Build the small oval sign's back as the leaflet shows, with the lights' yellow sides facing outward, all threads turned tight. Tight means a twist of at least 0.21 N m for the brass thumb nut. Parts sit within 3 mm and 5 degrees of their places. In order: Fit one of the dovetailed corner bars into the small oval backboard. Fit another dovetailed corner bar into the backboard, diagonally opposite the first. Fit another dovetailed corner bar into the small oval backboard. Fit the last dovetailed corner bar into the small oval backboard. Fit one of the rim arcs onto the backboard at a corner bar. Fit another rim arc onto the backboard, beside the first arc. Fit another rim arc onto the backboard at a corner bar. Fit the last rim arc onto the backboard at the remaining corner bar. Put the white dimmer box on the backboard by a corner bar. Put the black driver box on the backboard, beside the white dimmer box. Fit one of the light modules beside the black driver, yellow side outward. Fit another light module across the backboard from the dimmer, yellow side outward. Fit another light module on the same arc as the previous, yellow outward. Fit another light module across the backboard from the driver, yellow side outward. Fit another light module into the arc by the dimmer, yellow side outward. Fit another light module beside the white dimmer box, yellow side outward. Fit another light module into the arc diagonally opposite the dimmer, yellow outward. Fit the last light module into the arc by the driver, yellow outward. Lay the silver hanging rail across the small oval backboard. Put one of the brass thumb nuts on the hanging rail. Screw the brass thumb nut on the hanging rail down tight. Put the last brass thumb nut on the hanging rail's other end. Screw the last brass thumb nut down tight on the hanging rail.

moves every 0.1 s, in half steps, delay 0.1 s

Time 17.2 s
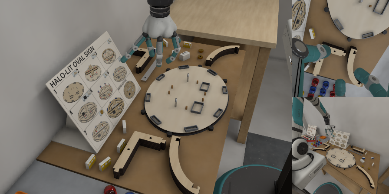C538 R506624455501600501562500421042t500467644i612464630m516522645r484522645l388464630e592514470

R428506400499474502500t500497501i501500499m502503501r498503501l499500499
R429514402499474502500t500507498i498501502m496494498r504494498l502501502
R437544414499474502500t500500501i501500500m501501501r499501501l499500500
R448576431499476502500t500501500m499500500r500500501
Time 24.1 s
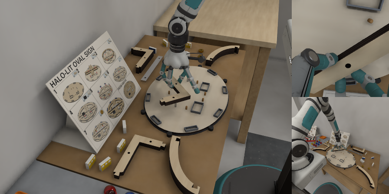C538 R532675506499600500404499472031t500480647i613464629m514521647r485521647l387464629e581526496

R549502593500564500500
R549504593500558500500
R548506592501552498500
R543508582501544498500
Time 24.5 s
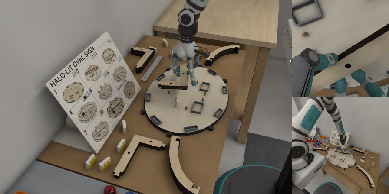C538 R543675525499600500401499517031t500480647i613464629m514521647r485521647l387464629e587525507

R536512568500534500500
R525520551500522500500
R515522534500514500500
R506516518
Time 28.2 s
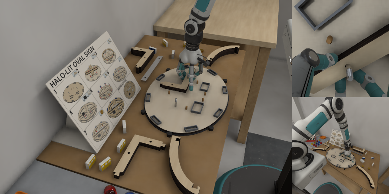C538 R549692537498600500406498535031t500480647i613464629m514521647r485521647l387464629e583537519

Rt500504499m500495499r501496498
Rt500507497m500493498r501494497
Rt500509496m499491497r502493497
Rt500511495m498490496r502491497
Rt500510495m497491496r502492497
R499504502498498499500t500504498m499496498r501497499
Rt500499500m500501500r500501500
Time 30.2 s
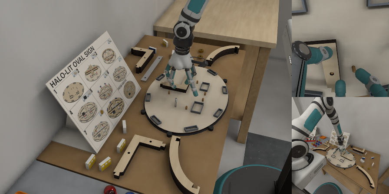C538 R533684507499600501405500470049t500468647i613464629m519527647r481527646l387464629e577532498

R448504413500424500500
R450502414500424500500
R449502416500422500500
R449504419500422500500
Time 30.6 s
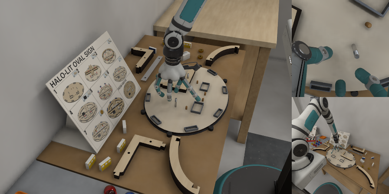C538 R522684488499600501437500422049t500468647i613464629m519526647r481527646l387464629e573534486

R452504418498422499500
R450502417498422499500
R450502417500422500500
R450504417500422500500
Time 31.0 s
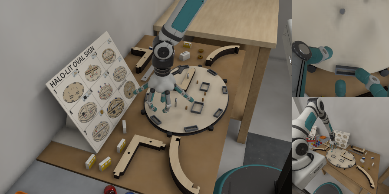C538 R511684470500600501491501400049t500468647i613464629m519526647r481527646l387464629e570539475

R450504417500422500500
R449502416498422499500
R448502413498424499500
R447502412499426502500
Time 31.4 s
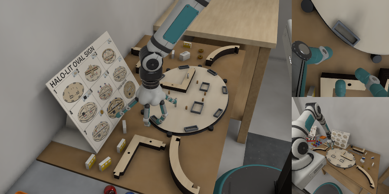C538 R501684451500600501548501412049t500468647i613464629m519526647r481527646l387464629e567546465

R447504409499430502500
R448504410498436499500
R448506413498442499500
R453512422499452502500
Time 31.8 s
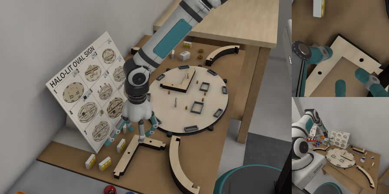C538 R489684430500600501584500445049t500468647i613464629m519526647r481527646l387464629e565557455

R463520436499464502500
R474526456499476502500
R483528474500486500500
R491522489500492500500
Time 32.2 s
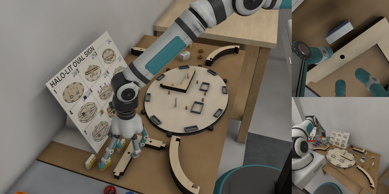C538 R483689419500600501593501463049t500468647i613464629m519526647r481527646l387464629e563569450

hold
hold
hold
R499510504497502500500
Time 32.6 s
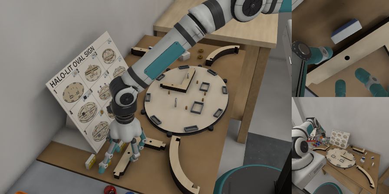C538 R483690419500600501594501465049t500468647i613464629m519526647r481527646l387464629e563570450

R500518506496504499500
R500522506497502500500
R499520504
R500518503
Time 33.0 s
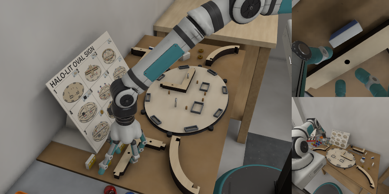C538 R483693419499600500593500463049t500468647i613464629m519526647r481527646l387464629e562573450

R500514503
hold
hold
hold
Rt500514500m495494500r505493500
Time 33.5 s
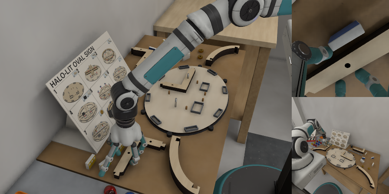C538 R483695419499600500593500463049t500468647i613464629m519526647r481527646l387464629e562574450

hold
hold
Rt500505499
Rt500506498m498496499r503496499
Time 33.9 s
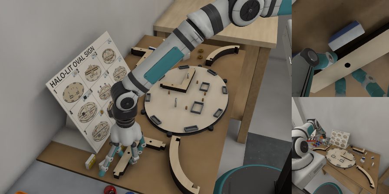C538 R483695419499600500593501463032t500480648i613464629m515522648r485522648l387464629e562574450

R500504503t500509497m497494499r504494499
Rt500511496m496492498r505492498
Rt500512494m495490497r505490497
Rt500514492m495489495r504489495
Rt500515491m495489494r504488494
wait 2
R500482503
R505458507
R519440521
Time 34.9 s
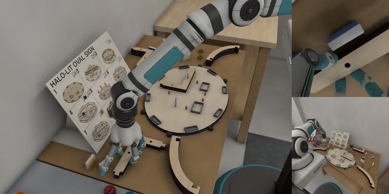C538 R483692419499600500593501463031t500480647i613464629m514521647r486521647l387464629e563570450

R540438540
R564458561
R582486576
R591502584
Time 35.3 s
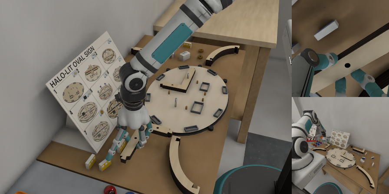C538 R494682429499600499593501463031t500480647i613464629m514521647r486521647l387464629e568549456

R593504586
R594504587
R596502588
R593502588498500499500
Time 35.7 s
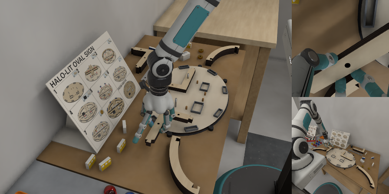C538 R514682447499600499593501463031t500480647i613464629m514521647r486521647l387464629e573535464

R591502590
R583502591
R573502587
R551506581
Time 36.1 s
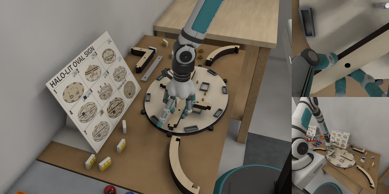C538 R533682465498600498593501463031t500480647i613464629m514521647r486521647l387464629e578527475

R528508575
R510516559
R503526537
R498522517
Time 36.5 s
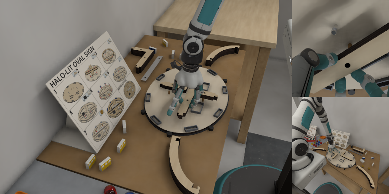C538 R539684479499600498593501463031t500480647i613464629m514521647r486521647l387464629e577528482

R499510507500500500500
hold
hold
hold
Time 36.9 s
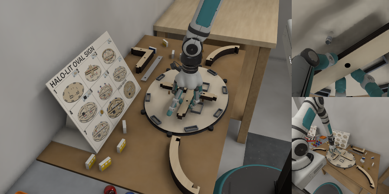C538 R539685480498600498593501463031t500480647i613464629m514521647r486521647l387464629e577529483

R497506503501500498500
R497508503503500497500
R499510502504498495500
R500510503504498495500
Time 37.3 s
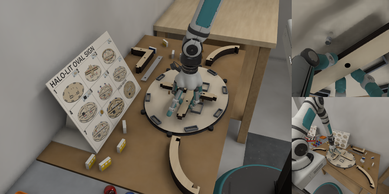C538 R539686480500600500593500463031t500480647i613464629m514521647r486521647l387464629e576530482

R499510504
R497512503
R497512503
R499512502
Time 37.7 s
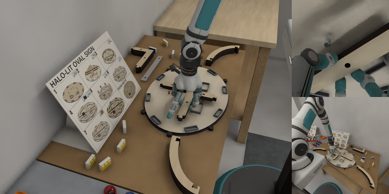C538 R539688480501600501593499464031t500480647i613464629m514521647r486521647l387464629e575532482

R500512503
R499512504
R497512503
R497512503
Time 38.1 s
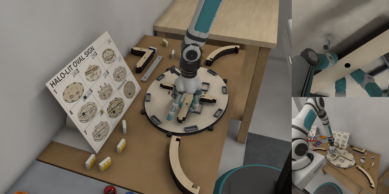C538 R539690480501600501593499464031t500480647i613464629m514521647r486521647l387464629e573533482

R497512503
R499512504
Rt500503499m501498500r500499499
R497502503t500505499m501497500r500498498
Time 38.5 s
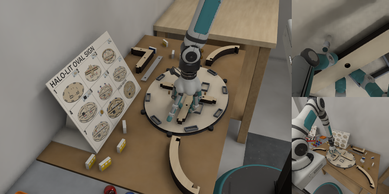C538 R540691480501600501593499464031t500480647i613464629m514521646r485520647l387464629e573534482

Rt500507498
Rt500509497m501495500r501495498
Rt500511495m501493499r502493498
Rt500512494m501492499r502491498
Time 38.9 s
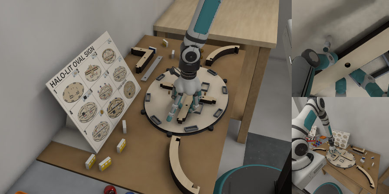C538 R539691480501600501593499464032t500480648i613464629m514521647r485522647l387464629e573534482

hold
Rt500501499m500499499r500499499
Rt500500501m500500499r500500499
Rt500499500m500501500r499501499
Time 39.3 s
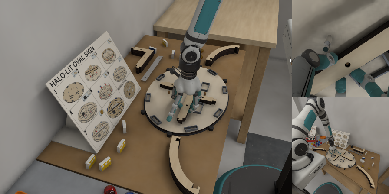C538 R539691480501600501593499464032t500479648i613464629m514521647r485522647l387464629e573534482

hold
R499502504t500500499m501501500r499501500
R499500504t500499499m502502500r499501500
R497486503t500496499m504505500r497504500
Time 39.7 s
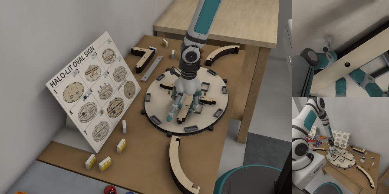C538 R540691480501600501593499464035t500478648i613464629m515522647r484523647l387464629e573533482

R497462503t500490499m505506500r495506500
R499434502t500490499m505505500r495506500
R500410503498500499500m503502499
R499402504t500498500m500499500r499501500
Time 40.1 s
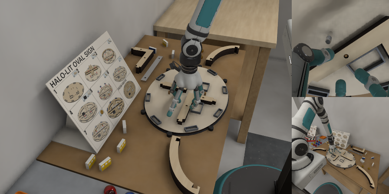C538 R539680480501600501593500464051t500468647i613464629m520528647r480528647l387464629e582523481

R499410504r500499500
R497426503r501498500
R496444505r501497500
R497466503r501498500
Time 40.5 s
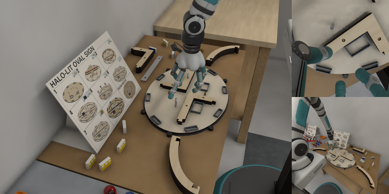C538 R540661480501600501593500464050t500468647i613464629m519527647r480528647l387464629e593513481

R497486503
hold
hold
hold
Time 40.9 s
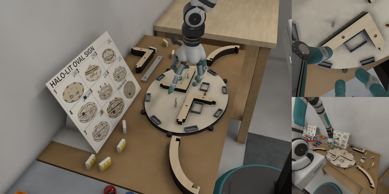C538 R540658480501600501593499464049t500468647i613464629m519526647r480526646l387464629e595512481

hold
hold
R497504503
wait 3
B506503500
B518509500
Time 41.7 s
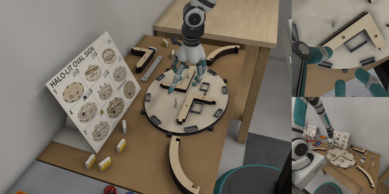C538 R539658480501600501593499464049t500468647i613464629m519526647r481526646l387464629e594512481

B529514500
B533516500
B531515499
B522512500
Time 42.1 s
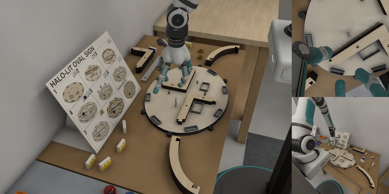C538 R523659479502600500593498464049t500468647i613464629m519526647r481526646l387464629e580511477

B510506501
hold
hold
hold
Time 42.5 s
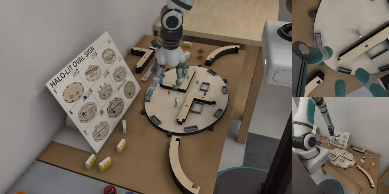C538 R522658477501600501593499464049t500468647i613464629m519526647r481526646l387464629e578511475

hold
hold
hold
hold
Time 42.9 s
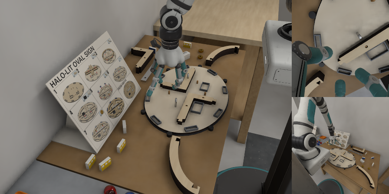C538 R521659477502600501593499464049t500468647i613464629m519526647r481526646l387464629e577511475

R503498503
hold
hold
R504506501e500508500
R504522501e500524500
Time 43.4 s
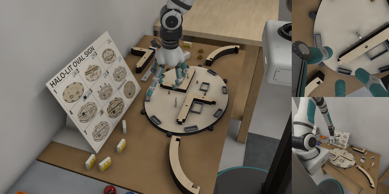C538 R521659477502600501593499464049t500468647i613464629m519526647r481526646l387464629e577512475

R503538503e498540499
R502548501e494548500
R502548501e493548499
R503544500e496544499
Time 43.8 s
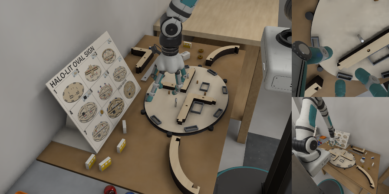C538 R521668477502600501593499464049t500468647i613464629m519526647r481526646l387464629e576521475

R504540501e500542500
R504540501e500542500
R503538503e500542500
R502536501e500540500
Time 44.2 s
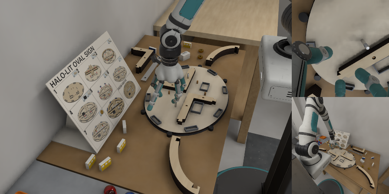C538 R521677477502600501593499464049t500468647i613464629m519526647r481526646l387464629e576530475

R502528501e506536500
R502514501e508522499
hold
hold
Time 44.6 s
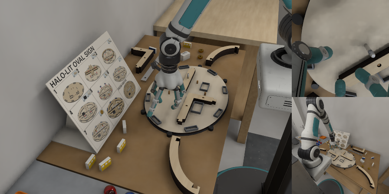C538 R521682477502600501593499464049t500468647i613464629m519526647r481526646l387464629e578535475

hold
hold
R501480514500522500500
R499462531500546500500
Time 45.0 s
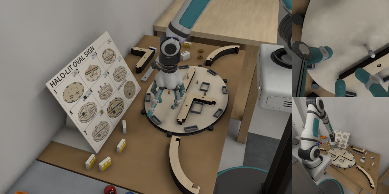C538 R521682477502600501593499463049t500468647i613464629m519526647r481526646l387464629e578534476

R498462551502566501500
R496476565502578501500
R497486571502584501500
R496492568502588501500
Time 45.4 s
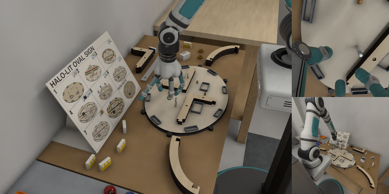C538 R520675488501600500562499422049t500468647i613464629m519526647r481526646l387464629e582532481

R495496564502590501500
R497498561502590501500
R497498558502590501500
R497498556502590501500
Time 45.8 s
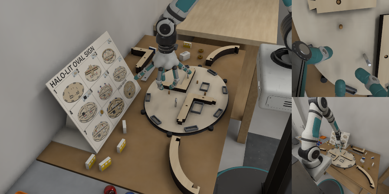C538 R519675502501600500500500400049t500468647i613464629m519526647r481526646l387464629e581534487

R498500554502590501500
R497500553502590501500
R497498553502590501500
R497498553502592501500
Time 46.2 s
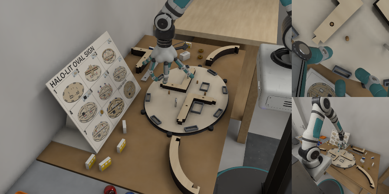C538 R518675513501600501437501422049t500468647i613464629m519526647r481526646l387464629e580535492

R498498551502592501500
R498498548502590501500
R498498548502590501500
R498500548502590501500
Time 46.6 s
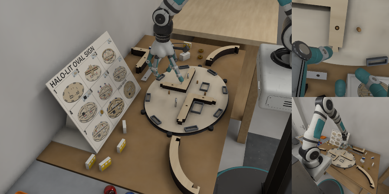C538 R516675524500600501402501480049t500468647i613464629m519526647r481526646l387464629e579537496

R498500548502590501500
R496498547500592500500
R496498547500592500500
R495498549502590501500
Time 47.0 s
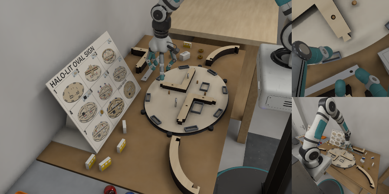C538 R515675535501600501411501546049t500468647i613464629m519526647r481526646l387464629e578540501

R496498547502590501500
R496498547502592501500
R495500549502592501500
R495498549502590501500
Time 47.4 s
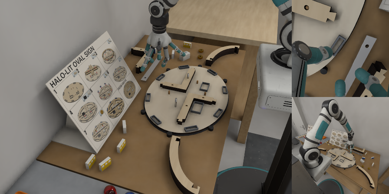C538 R514675545501600501461500592049t500468647i613464629m519526647r481526646l387464629e577543506

R494498550500590503500
R495498551500590503500
R494498553502590501500
R492498552500590500500
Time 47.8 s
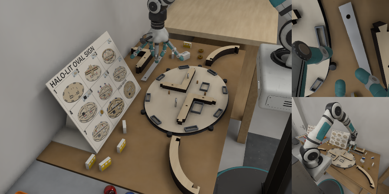C538 R512675556501600500527500596049t500468647i613464629m519526647r481526646l387464629e576547512

R489498552500590500500
R487500555502590501500
R484500555502590501500
R480498557500590500500
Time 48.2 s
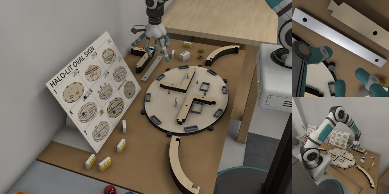C538 R509675568501600500581499558049t500468647i613464629m519526647r481526646l387464629e574553518

R471500554500588500500
R464506551502586501500
R465524541502578501500
R471538530502568501500
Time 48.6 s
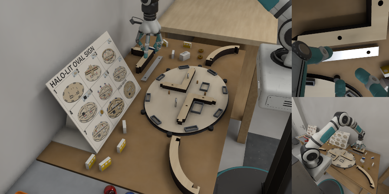C538 R503676579501600499600499497049t500468647i613464629m519526647r481526646l387464629e569564524

R483544517502550501500
R493536508502532501500
R502520501502516501500
hold
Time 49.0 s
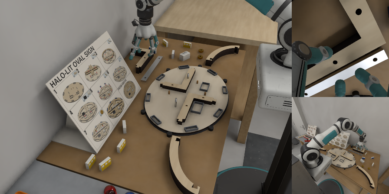C538 R499685583500600499593499464049t500468647i613464629m519526647r481526646l387464629e567571526

R501498498
R501498498500500500500
hold
R501500498
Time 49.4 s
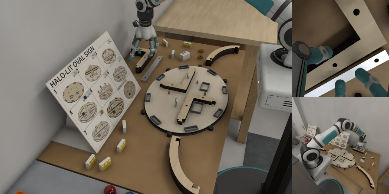C538 R499685583500600499593500463049t500468647i613464629m519526647r481526646l387464629e567571526

R501506496
R501514496
R501518496
R501518498
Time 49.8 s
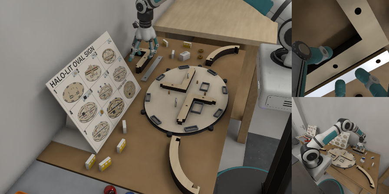C538 R499688582500600499593500463049t500468647i613464629m519526647r481526646l387464629e566572527

R501514498
R503510500
R503504500
hold
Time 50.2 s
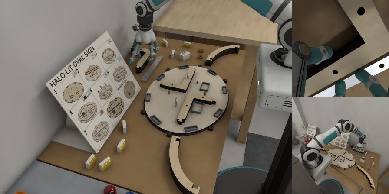C538 R499691582500600499593499463049t500468647i613464629m519526647r481526646l387464629e565574527

hold
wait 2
R503496497
R504494495
R504492495
